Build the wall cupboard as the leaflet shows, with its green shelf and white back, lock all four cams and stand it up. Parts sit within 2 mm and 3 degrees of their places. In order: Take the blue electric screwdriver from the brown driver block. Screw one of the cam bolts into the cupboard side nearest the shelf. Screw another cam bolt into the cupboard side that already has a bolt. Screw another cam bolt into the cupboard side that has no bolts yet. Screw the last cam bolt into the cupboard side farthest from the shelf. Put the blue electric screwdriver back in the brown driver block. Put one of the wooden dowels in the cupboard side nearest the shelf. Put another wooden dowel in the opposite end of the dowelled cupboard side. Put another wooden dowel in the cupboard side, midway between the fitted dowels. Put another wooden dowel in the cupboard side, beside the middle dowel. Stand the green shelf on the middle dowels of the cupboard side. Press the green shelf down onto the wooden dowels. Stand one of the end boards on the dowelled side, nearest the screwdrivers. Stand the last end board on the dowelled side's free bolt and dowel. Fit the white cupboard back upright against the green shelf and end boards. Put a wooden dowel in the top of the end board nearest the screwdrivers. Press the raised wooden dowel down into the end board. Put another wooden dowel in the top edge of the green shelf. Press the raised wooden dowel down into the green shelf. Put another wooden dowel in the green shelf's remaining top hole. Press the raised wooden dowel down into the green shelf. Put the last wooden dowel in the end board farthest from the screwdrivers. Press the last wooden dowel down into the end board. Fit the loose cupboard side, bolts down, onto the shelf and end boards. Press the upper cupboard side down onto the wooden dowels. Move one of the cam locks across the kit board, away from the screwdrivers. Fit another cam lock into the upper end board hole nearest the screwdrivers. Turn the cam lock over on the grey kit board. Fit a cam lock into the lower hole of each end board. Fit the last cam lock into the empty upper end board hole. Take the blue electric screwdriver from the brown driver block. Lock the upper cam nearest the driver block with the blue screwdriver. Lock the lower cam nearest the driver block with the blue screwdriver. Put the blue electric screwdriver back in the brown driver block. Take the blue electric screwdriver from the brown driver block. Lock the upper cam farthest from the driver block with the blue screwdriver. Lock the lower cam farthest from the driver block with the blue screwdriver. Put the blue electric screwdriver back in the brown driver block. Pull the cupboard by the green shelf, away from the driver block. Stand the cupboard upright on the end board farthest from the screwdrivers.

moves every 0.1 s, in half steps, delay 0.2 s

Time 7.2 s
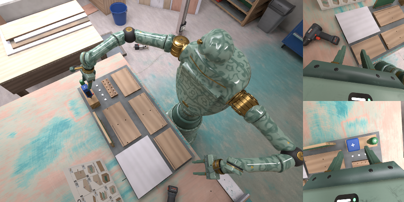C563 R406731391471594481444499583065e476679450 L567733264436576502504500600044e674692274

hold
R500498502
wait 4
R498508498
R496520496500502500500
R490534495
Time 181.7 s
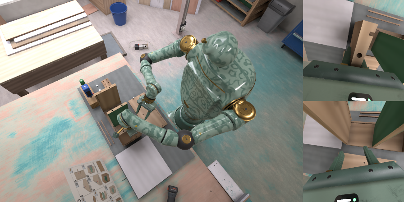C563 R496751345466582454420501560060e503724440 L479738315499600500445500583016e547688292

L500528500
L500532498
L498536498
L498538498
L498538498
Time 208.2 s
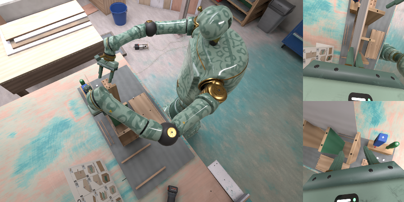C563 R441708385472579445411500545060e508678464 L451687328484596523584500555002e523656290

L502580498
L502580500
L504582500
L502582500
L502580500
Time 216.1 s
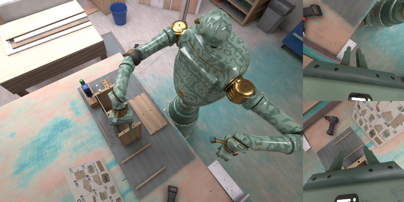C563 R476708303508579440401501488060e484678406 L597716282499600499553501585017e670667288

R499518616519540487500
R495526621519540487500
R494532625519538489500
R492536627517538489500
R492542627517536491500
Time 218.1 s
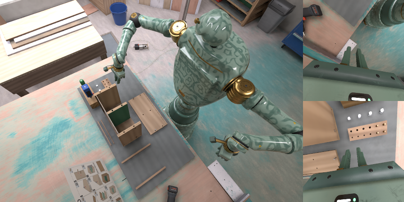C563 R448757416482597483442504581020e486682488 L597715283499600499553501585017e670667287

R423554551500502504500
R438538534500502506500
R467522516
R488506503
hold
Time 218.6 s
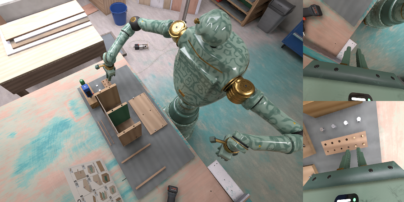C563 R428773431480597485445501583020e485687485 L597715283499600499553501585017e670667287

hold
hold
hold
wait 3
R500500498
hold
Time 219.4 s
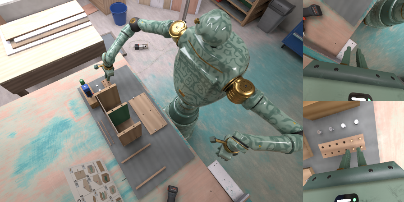C563 R426774431479597485445501583020e485688484 L597715283499600499553501585017e670667287

hold
hold
R502508498
R502518498
R500530498
R500536498
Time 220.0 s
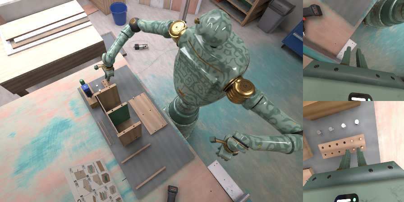C563 R426775431479597485445501584020e484688484 L597715283499600499553501585017e670667287

R500534498
R500524500
R500514500
R502510500
hold
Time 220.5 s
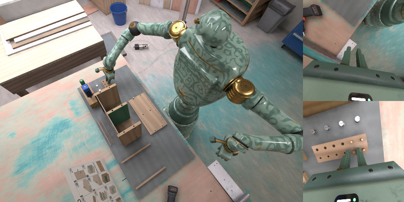C563 R426783430479597485445501584020e484692480 L597715282499600499553501585017e670667287

hold
hold
R500498500500500500480
hold
hold
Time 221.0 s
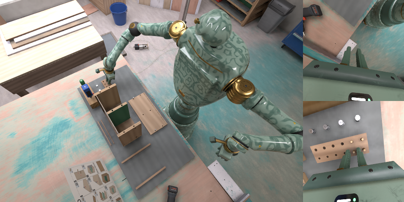C563 R426784430479597485445501584017e484693480 L597715283499600499553501585017e670667287

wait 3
R500488500
R500474500
R500464500
R502454498
R501426480
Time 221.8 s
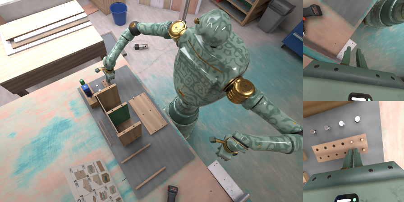C563 R426781430479597485445501583006e484692481 L597715283499600499553501585017e670667287

R500400460
R500390438
R501396424e478466471
R503398416
R503400414
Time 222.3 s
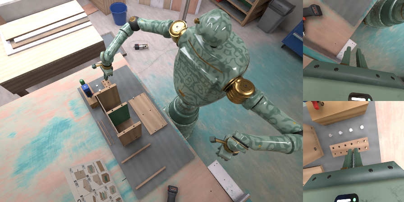C563 R426761423478596485445501583006e483685483 L597715283499600499553501585017e670667287

R505404414
R505404414502500500500
R507406411
R508410407
R512416405
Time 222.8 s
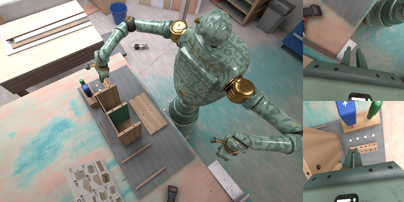C563 R427735401479597486445500583006e476677470 L597715283499600499553501585017e670666287

R514426407
R515448421
R513470443498500500500
R508488469
hold
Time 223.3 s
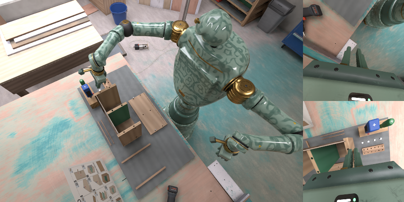C563 R430716377479597486445500583006e472668450 L597715282499600499553501585017e670666287

hold
hold
hold
hold
hold
hold
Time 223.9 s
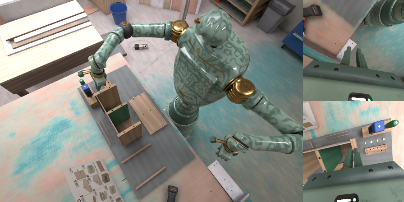C563 R431714373479597485445501583006e472668447 L597715282499600499553501585017e670666287

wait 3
R502504504
R502512504
R504520504
R504522504
R502520504
R500514504
R500508502500500502500
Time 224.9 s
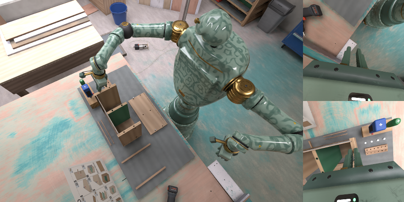C563 R431718374479597485445500583006e472670448 L597715282499600499553501585017e670666287

hold
R500504502
hold
hold
hold
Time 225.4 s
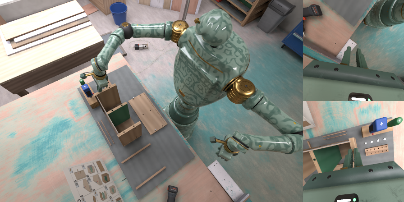C563 R431720374478596485445500583006e472671449 L597715282499600499553501585017e670666287

R500506502
R500510502
R500512502
R500514502
R500514502
R500512502502500498514
R500506502502500498510
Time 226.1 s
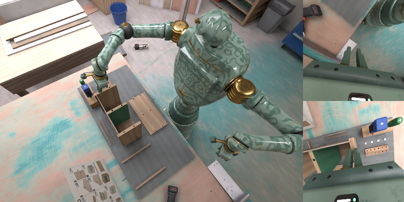C563 R431720374478596485445500583006e472671449 L597715282499600499553501585017e670666287

R500500502
R500478500
R502468502
R494476508
R489490517
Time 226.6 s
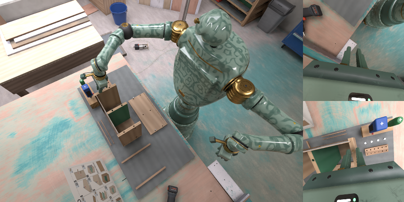C563 R431720374478597486445500583016e472671449 L597715282499600499553501585017e670666287

R489506515
R494514508
R500520502
R502524502
R500534502
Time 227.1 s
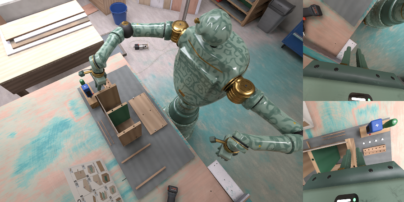C563 R429718377478597486445500583016e472670450 L597715283499600499553501585017e670666287

R500540502e500510500
R500544502
R498548502
R498550502
R498550504
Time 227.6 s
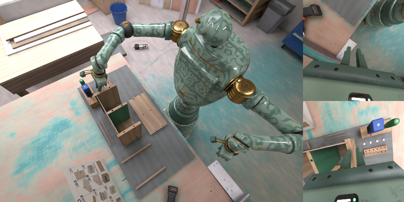C563 R430720377477596484445501583016e472671451 L598715283499600499553501585017e670667287

hold
hold
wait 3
R498548504
R498552504
hold
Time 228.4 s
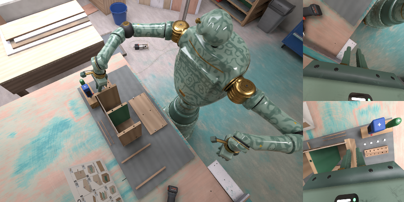C563 R430722377477596483445502583016e472672451 L598715283499600499553501585017e670667287

hold
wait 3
R500540504
R500528504
R500516502
R500502502
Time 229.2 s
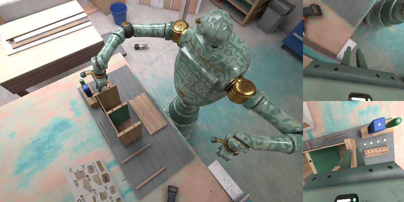C563 R430722377477596483445502583016e472672452 L598715283499600499553501585017e670667287

R500488502
R498476506
R494482528
R487504553
R482542569
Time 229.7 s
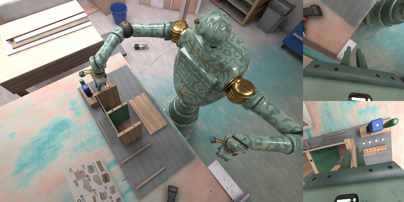C563 R429719378478597485445500583016e472670451 L597715282499600499553501585017e670667287

R481572577
R483588579
R485592577
R487596577
R489596577500500500504
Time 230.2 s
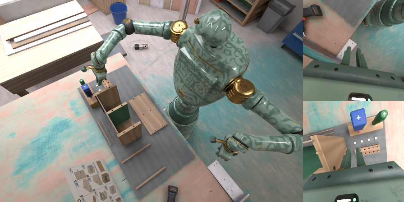C563 R425734396478597486445500583016e474676464 L597715282499600499553501585017e670667288

R487598577
R487598575
R489598575
R490592571e513524517
R491574557
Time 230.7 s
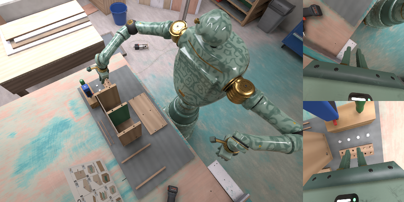C563 R421759416479597486445500583020e479685475 L597715283499600499553501585017e670667287

R494550538
R499526520
hold
R500500500
hold
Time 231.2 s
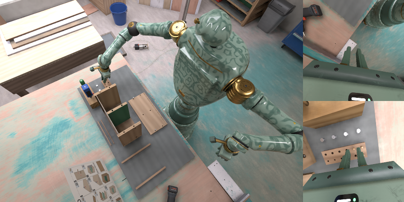C563 R420774427479597485445500583020e482690477 L597715283499600499553501585017e670667287

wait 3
R502508500
R502518498
R500532498
R500538498498500498500
R500534500
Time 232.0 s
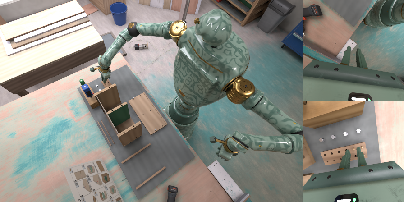C563 R420776426479597486445500584020e482691477 L597715283499600499553501585017e670667287

R502524500500500500500
R500514502
R500508500
R500504500
hold
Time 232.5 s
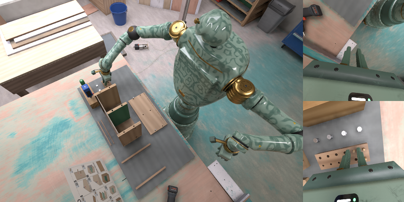C563 R420783426479597485445501584020e482695473 L597715283499600499553501585017e670667287

hold
R502500500500500500480
hold
hold
hold
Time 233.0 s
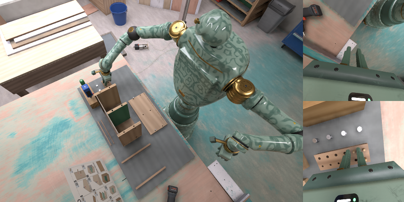C563 R420784426479597485445501584007e482696473 L597715283499600499553501585017e670667287

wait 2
R500488500
R500474500
R500462500
R502454498
R507426480
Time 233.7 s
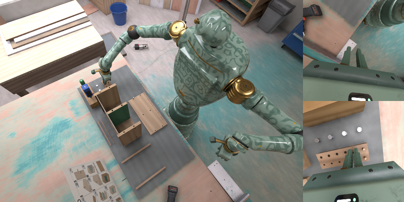C563 R420781426479597485445501583006e482694474 L597715283499600499553501585017e670667287

R513396457
R519382443502500500500
R522382437
R524388430e483458481
R525392424500500500500e480458469
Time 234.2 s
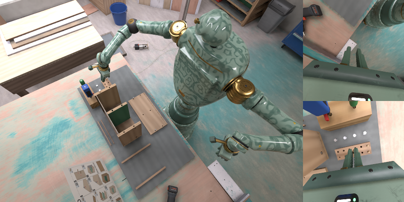C563 R423757417478597486445500584006e481686478 L597715283499600499553501585017e670667287

R529396418
R531398416502500500500
R533402412
R532406408
R534418406500500500500
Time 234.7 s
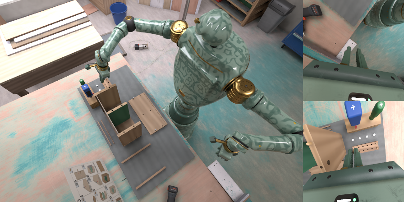C563 R430730397478597486445499584006e476676470 L597715283499600499553501585017e670666287

R538428405
R542442403
R542456403
R542472403
R544486403498500500500
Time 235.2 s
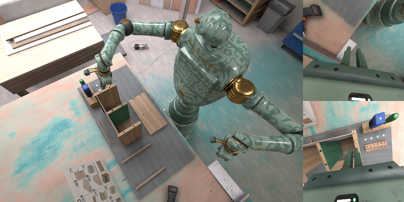C563 R440711372478597487445499584006e472666451 L597715282499600499553501585017e670666287

R544504407
R543520413
R536528430498500498500
R527528448
R514518473
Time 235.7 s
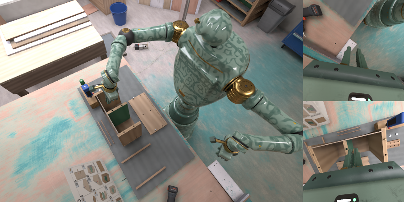C563 R451711348479597487445499584006e474664429 L597715282499600499553501585017e670666287

hold
hold
hold
hold
hold
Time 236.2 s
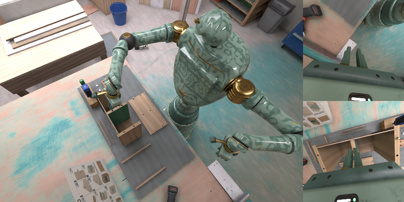C563 R453714343479597486445501584006e476666422 L597715283499600499553501585017e670666287

hold
R500504502
R500512502498498500500
R502520502
R502522502
R502520502500500502500
R502514500
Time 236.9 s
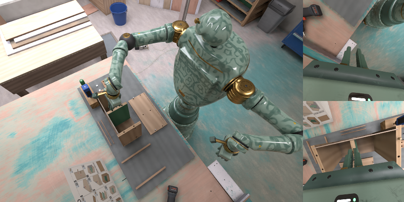C563 R453716343479597485445501583006e476667423 L597715282499600499553501585017e670666287

R500508500
hold
R500502502
hold
hold
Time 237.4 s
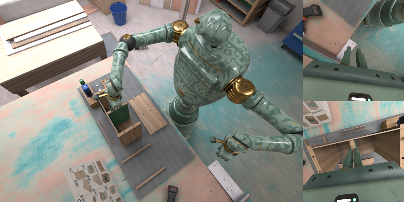C563 R453720343479597485445501583006e476669423 L597715282499600499553501585017e670666287

R500504502
R500508502
R500512500
R500512500
hold
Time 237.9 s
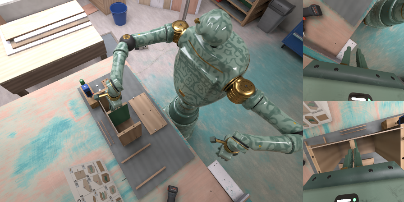C563 R454720343478596484445501583006e476669424 L597715282499600499553501585017e670666287

R500508502500500498514
R500504502500500498510
R500494500
R500476500
R500468502
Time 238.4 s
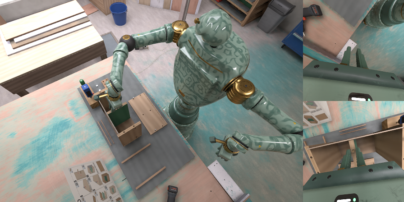C563 R453722343479597485445501583016e476670424 L597715282499600499553501585017e670666287

R495476510
R489490517
R491504515
R496514508
R500520504
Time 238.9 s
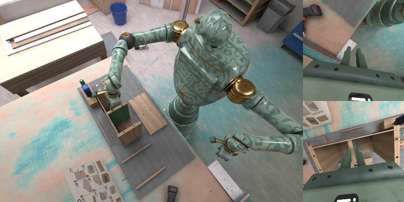C563 R452717345479597484445501583016e475668425 L597715282499600499553501585017e670666287

R500522502
R500532502
R500536502
R500542502
R500546502
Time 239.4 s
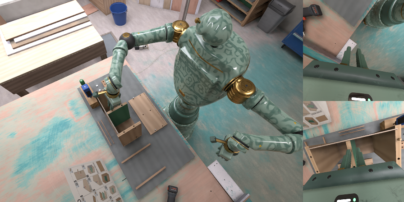C563 R452720346478596483445502583016e475670426 L598715283499600499553501585017e670666287

R500546502
R500546502
hold
hold
hold
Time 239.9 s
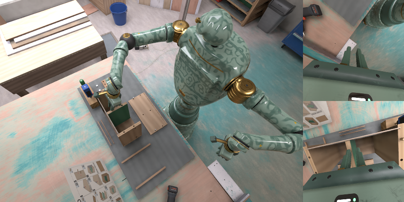C563 R452722346478596482445503583016e475671427 L598715283499600499553501585017e670666287

R496542502
hold
R496542500
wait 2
R494544500
R494548500
hold
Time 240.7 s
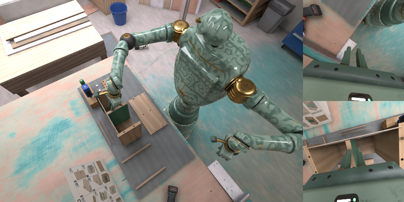C563 R453722346478596482445503583016e475671427 L598715283499600499553501585017e670666287

hold
R494546500
hold
hold
R494536500
R494526500
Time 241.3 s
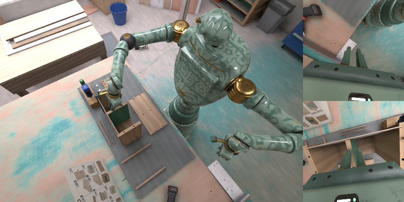C563 R453722346478596481445503583016e475672427 L598715283499600499553501585017e670666287

R494512498
R494498498
R496486498
R496472502
R493458520
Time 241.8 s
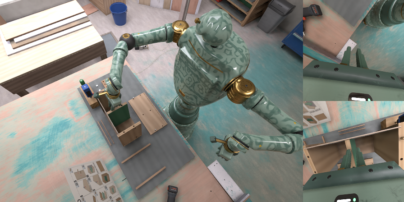C563 R452722346479596484444502583016e475671427 L597715283499600499553501585017e670667287

R487450543500500500500
R482450559498500498500
R478458567498500498500
R476478572498500498500
R475498576
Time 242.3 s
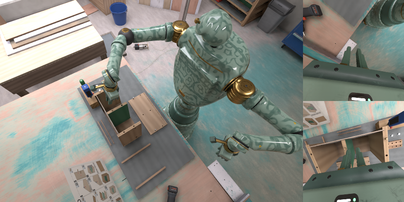C563 R450712353479596484445502583016e473665433 L597715282499600499553501585017e670666287

R473514582500500498500
R473524584
R473540586500500498500
R471552586
R469566590
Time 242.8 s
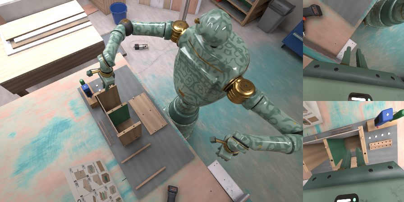C563 R443711373480596482445504583016e472667453 L597715282499600499553501585017e670666288

R470574592500500500504
R472584594e522528571
R472590592502500500500
R471594590
R471596590502502502500
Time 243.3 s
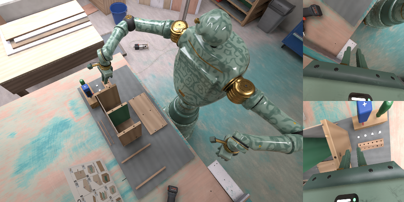C563 R435729397481596482444504583020e477675472 L597715283499600499553501585017e670667288

R471596590
R471596588502500502500
R473596586
R473596582502500502500
R476588574502500502500
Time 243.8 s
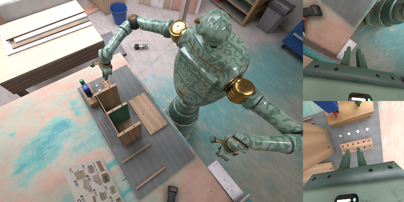C563 R427754420480597484445503583020e483682483 L597715283499600499553501585017e670667287

R481570557502500502500
R490540533
hold
R500500500500500502500
hold
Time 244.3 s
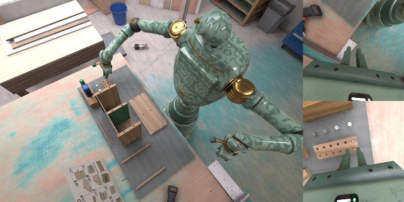C563 R422774437480597485445501583020e485689484 L597715283499600499553501585017e670667287

hold
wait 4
R500498498
hold
hold
hold
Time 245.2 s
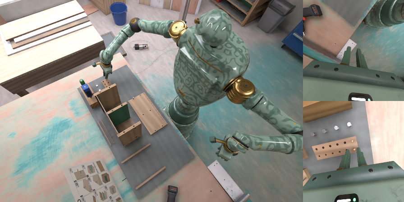C563 R422774437479597485445501583020e485689485 L597715283499600499553501585017e670667287

R500508500
R500518500
R502530500
R502536502
R500534502
R500524500
